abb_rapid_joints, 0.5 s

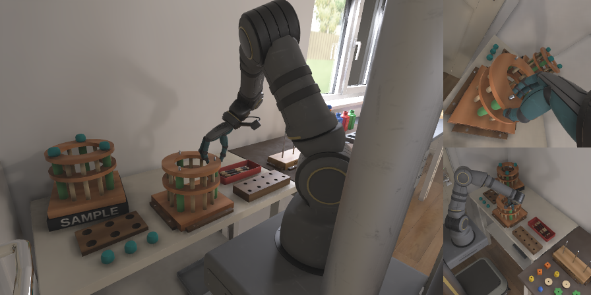R joints -31 27 -61 114 65 76 -129, 426 -28 152, 2 3 -100, 36 93 4, 29, tips 13 17 105, 20 60 106, 6 58 105. Torso joints 538. Base. Camera -122 392 442, 73 -60 -34, -62 -78 3
MoveAbsJ [-30.9,26.6,-61.0,113.8,65.0,76.5,-129.0], vmax, fine, tool0;
g_MoveTo 29.3;
Set_thumb [13.1,17.2,104.6];
Set_index [20.2,60.0,105.6];
Set_middle [6.0,58.2,105.5];
Set_torso [537.6];
Set_base [0.0,0.0,0.0];

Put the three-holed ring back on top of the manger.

MoveAbsJ [-25.6,23.7,-54.6,112.6,61.0,75.1,-128.2], vmax, fine, tool0;
g_MoveTo 35.7;
Set_thumb [13.0,13.2,104.6];
Set_index [20.3,63.6,105.6];
Set_middle [6.1,60.9,105.7];
Set_base [-0.1,0.0,0.0];
